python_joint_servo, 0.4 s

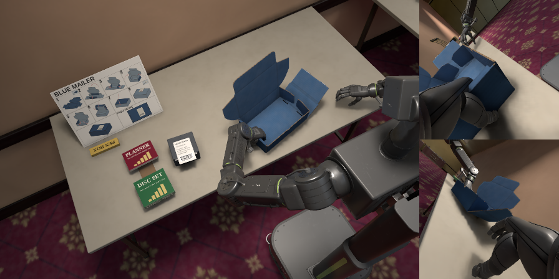R joints 9 57 -32 75 -40 46 77, 463 -320 807, 27 40 -88, 50 72 48, 62, tips 13 2 105, 17 76 105, 3 76 106, -10 77 102, -23 78 91. L joints 37 37 -59 79 84 -56 -63, 476 131 774, 1 1 -100, -9 100 1, 11, tips 13 -27 104, 18 -50 103, 3 -51 103, -10 -51 102, -23 -52 92. Torso joints 772. Base. Camera -139 546 2112, 48 -15 -87, -43 -90 -9
right.servo_j([0.156, 0.988, -0.560, 1.309, -0.696, 0.805, 1.350])
right.gripper.move(0.062)
right.move_thumb(0.013, 0.002, 0.105)
right.move_index(0.017, 0.076, 0.105)
right.move_middle(0.003, 0.076, 0.106)
right.move_ring(-0.010, 0.077, 0.102)
right.move_little(-0.023, 0.078, 0.091)
left.servo_j([0.644, 0.640, -1.037, 1.385, 1.469, -0.970, -1.106])
left.gripper.move(0.011)
left.move_thumb(0.013, -0.027, 0.104)
left.move_index(0.018, -0.050, 0.103)
left.move_middle(0.003, -0.051, 0.103)
left.move_ring(-0.010, -0.051, 0.102)
left.move_little(-0.023, -0.052, 0.092)
torso.move(0.772)
base.move(0.000, 0.000, 0.000)

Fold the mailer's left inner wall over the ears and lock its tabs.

right.servo_j([0.159, 0.990, -0.561, 1.311, -0.697, 0.804, 1.355])
right.move_thumb(0.013, 0.002, 0.104)
right.move_index(0.017, 0.076, 0.106)
right.move_little(-0.024, 0.078, 0.090)
left.servo_j([0.648, 0.653, -1.056, 1.434, 1.374, -0.951, -0.919])
left.gripper.move(0.017)
left.move_thumb(0.013, -0.026, 0.104)
left.move_index(0.018, -0.057, 0.105)
left.move_middle(0.003, -0.054, 0.105)
left.move_little(-0.023, -0.053, 0.092)
torso.move(0.771)
